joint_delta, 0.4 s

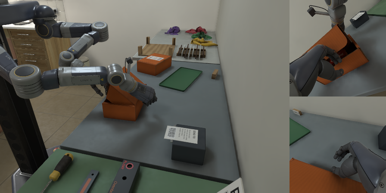R joints 16 76 -82 45 88 -42 35, 709 -19 72, -8 57 -82, 100 1 -9, 22, tips 15 27 125, 24 64 125, 6 64 125, -10 40 66, -21 39 60. L joints 8 85 -109 105 22 -89 109, 496 -25 85, 37 1 -93, -93 0 -37, 20, tips 15 -30 125, 24 -64 125, 6 -67 127, -10 -40 66, -21 -39 59. Torso joints 569. Base. Camera 879 -828 539, -19 86 -48, 98 21 -1

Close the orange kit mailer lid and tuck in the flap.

R535521473583444499590502t498497500i501500500m500501501r500500500l500500500 L524514560485610536421499t500501500i500501500m501500500r500500500l500500500 B500500500
